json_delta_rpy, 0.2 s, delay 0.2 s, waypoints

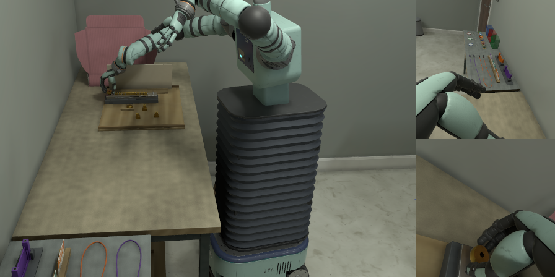R 607 -364 64, 0 0 -100, 79 -61 0, 27, tips 13 19 105, 18 58 105, 3 58 106. L 484 235 458, 76 -17 -63, -2 -97 24, 81, tips 13 10 103, 18 -89 104, 3 -89 105. Base. Camera 718 1663 860, -24 -85 -46, -96 26 2

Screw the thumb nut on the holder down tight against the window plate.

{"right": {"position": {"x": -1.4, "y": -0.1, "z": -0.5}, "rotation": {"roll": 0.3, "pitch": -0.1, "yaw": 45.0}, "grip": 0.35, "thumb": {"thumb_x": 0.1, "thumb_y": 0.3, "thumb_z": 0.0}, "index": {"index_x": -0.1, "index_y": 0.7, "index_z": 0.0}, "middle": {"middle_x": 0.0, "middle_y": 1.0, "middle_z": 0.0}}, "left": {"position": {"x": -0.3, "y": -1.0, "z": 0.3}}, "base": {"forward": 0.2, "left": -0.2, "turn_left": 0.0}}
